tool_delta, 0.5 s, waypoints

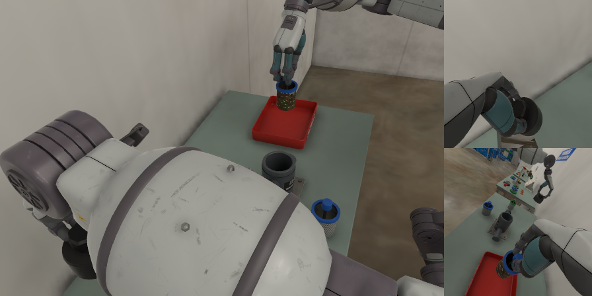R 150 455 813, -1 100 -1, -57 -1 -82, 10, tips 21 42 153, 31 74 155, 6 71 154. L -265 425 296, 0 100 -1, 88 -1 -47, 45, tips 21 -25 153, 30 -92 155, 6 -89 154. Camera 1448, -6 66 75, 100 9 0

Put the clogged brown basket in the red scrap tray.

R492479549501500500490t503525491i498482493m501493497 L500500499500500500485t503473494i499519496m501508498
